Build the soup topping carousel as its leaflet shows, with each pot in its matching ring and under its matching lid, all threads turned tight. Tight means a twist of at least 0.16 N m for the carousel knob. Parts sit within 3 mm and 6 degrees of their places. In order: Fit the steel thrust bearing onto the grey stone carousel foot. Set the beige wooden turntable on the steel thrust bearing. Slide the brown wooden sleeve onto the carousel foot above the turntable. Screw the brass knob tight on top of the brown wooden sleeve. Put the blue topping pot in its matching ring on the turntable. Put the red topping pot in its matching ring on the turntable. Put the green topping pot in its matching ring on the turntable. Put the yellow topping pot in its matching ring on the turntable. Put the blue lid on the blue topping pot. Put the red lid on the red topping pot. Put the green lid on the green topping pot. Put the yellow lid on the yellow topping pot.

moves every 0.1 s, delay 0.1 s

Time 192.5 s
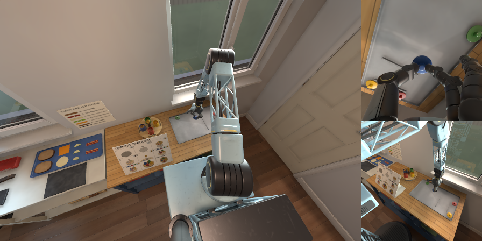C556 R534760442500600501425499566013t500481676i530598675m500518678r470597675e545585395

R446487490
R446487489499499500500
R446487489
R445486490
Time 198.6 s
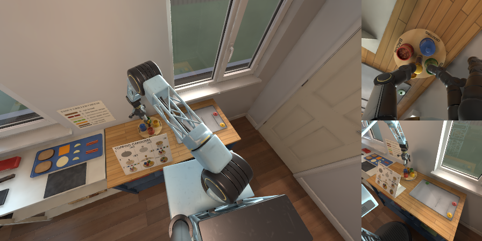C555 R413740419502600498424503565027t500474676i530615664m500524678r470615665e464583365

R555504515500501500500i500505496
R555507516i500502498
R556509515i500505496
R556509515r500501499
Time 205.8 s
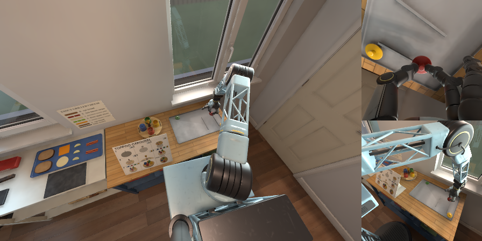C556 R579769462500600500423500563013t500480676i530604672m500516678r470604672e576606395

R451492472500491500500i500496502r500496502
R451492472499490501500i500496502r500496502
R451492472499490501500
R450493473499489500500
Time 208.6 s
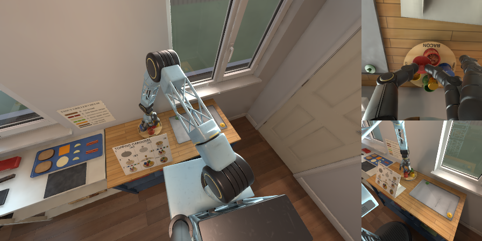C556 R429748407499600499407499464013t500480676i530598675m500516678r470598675e478578374

R480517496
R496519499
hold
R501502500501500501500
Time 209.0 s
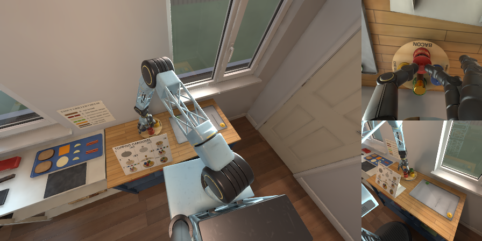C556 R424754405500600499408500461013t500480676i530598675m500516678r470598675e474585373

R500499500
hold
hold
hold
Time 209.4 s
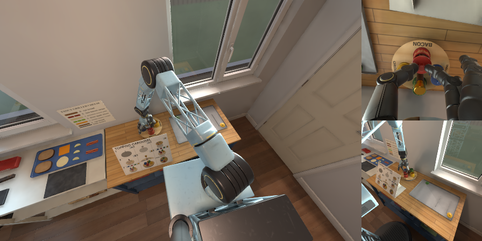C556 R424754405500600500408500461013t500480676i530598675m500516678r470598675e474584373

hold
hold
hold
R500505500499500499500
R500510499
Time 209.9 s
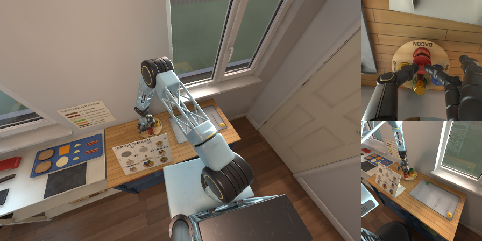C556 R424754406500600500408500461013t500480676i530598675m500516678r470598675e474585374

R500511499
R500508499
R500505500
R500505500
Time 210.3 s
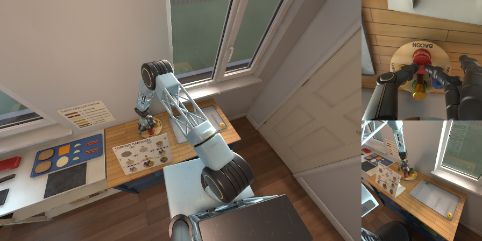C556 R424758405501600499408500461013t500480676i530598675m500516678r470598675e473588374

R500506500
R501506500
hold
hold
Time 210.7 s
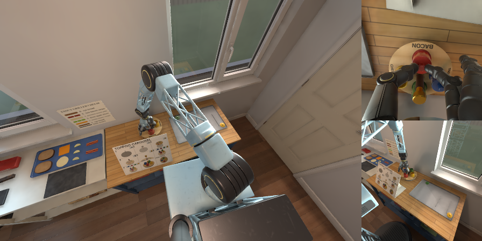C556 R424760405501600499408500461013t500480676i530598675m500516678r470598675e472590374

hold
R500501500500499500500t500504499m500494498
R500501500500498500500t500501500m500498500
Rt500499500m500501500
R500499500500501500500
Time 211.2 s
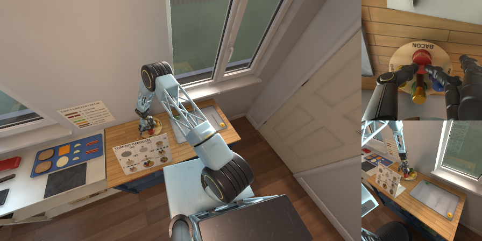C556 R424760405501600499408500460013t500480676i530598675m500517678r470598675e472590374

R501490500t500499500m500501500
R503479502500502500500t500499500m500501500
R511466508500503500500t500497500i500502499m500503500r500502499
R520463515499505500500t500494500i500514492m500506500r500514492
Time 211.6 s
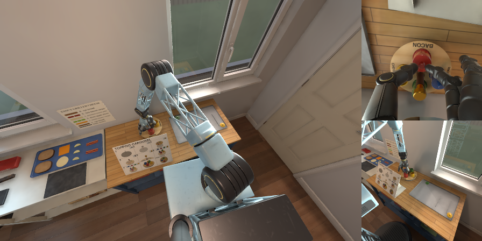C556 R424756406501600500408501461016t500479676i530598675m500518678r470598675e473586374

R531471524499506500500t500495500i500517490r500517490
R540485530500507500500i500516490r500516490
R545497534500508500500i500514489r500514489
R546504535500508500500i500510492r500510492
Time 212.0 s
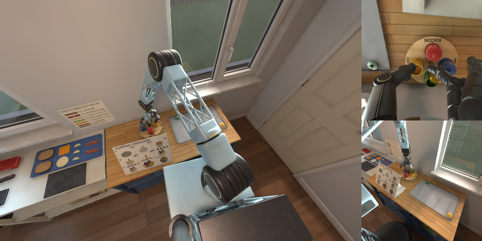C556 R435745414500600500405500469026t500474676i530613666m500524678r470613666e484577377

R547507536500509500500i500508494r500508494
R546507535500509500500
R546506535500509500500
R546506535500509500500
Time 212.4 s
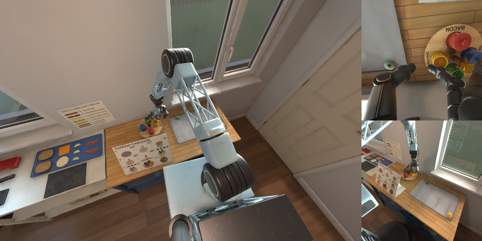C556 R456747430500600499402500482027t500474676i530624658m500524678r470624658e500580386

R546506535500509500500i500502498r500502498
R546507534500509500500i500502498
R545509534501508500500
R543514533501508500500
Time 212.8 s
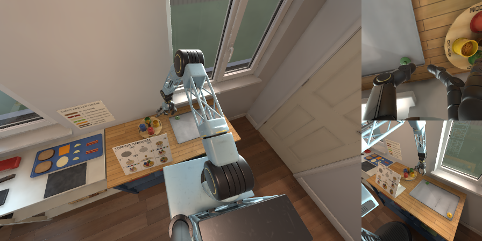C556 R472749443500600499400500493027t500474676i530623659m500524678r470623659e510584390

R536525527500507500500i500503497
R527535521500506500500
R515536512501504500500
R506529505501503500500
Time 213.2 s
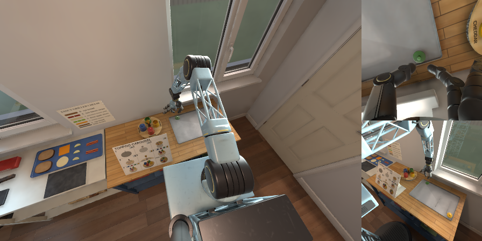C556 R487758455500600499400500503027t500474676i530622659m500524678r470623659e519595396

R501516500
hold
R500500500
hold
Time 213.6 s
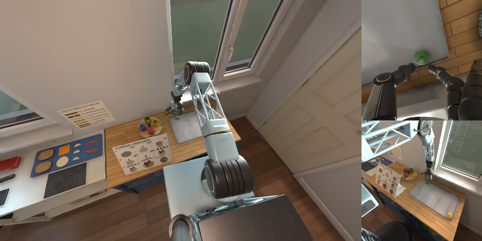C556 R488767456500600499400500506027t500474676i530622659m500524678r470623659e519602397

hold
R499510501
R499520501501500499500
R499529501
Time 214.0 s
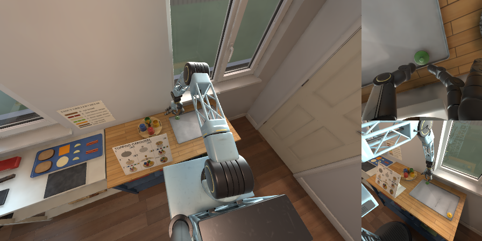C556 R488769457500600499400500506027t500474676i530622659m500524678r470623659e519603398

R498530501
R500525500
R500518500
R500509500
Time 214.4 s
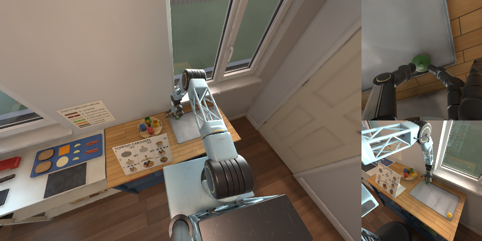C556 R488780456501600500400501506027t500474676i530622659m500524678r470623659e517615398

hold
hold
R501500500
hold
Rt500504500i500502498m500496500r500502498
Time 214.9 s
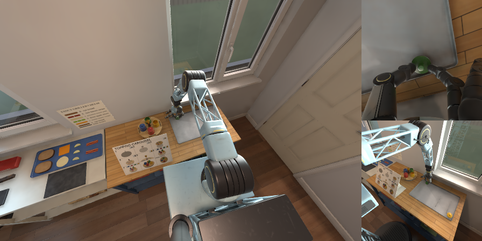C556 R488781457501600500400501506027t500474676i530622659m500524678r470623659e517616398

Rt500505500m500495500
Rt500505500m500495500
Rt500505500m500495500
Rt500505500m500495500
